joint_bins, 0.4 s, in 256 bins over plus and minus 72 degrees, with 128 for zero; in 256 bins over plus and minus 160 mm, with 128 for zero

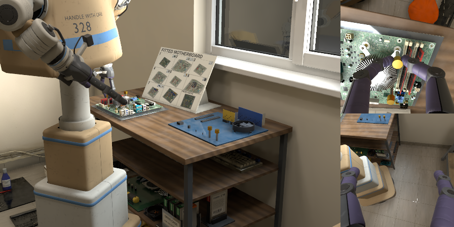R joints 24 89 -24 117 -52 34 153, 322 -312 370, 19 74 -65, 93 -35 -12, 126, tips 0 -74 146, 0 74 147. L joints -37 18 126 50 -81 -69 -64, -242 585 78, 0 0 -100, -95 30 0, 10, tips 0 14 146, 0 -13 146. Torso joints 628. Base. Camera 920 -1224 651, -39 87 -30, 91 41 -1

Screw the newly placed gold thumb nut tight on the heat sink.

128 128 128 128 128 128 128 255 128 128 128 128 128 128 126 128 125 127 128 132 113 0 128 128 128 128 128 128 128 128 128 128
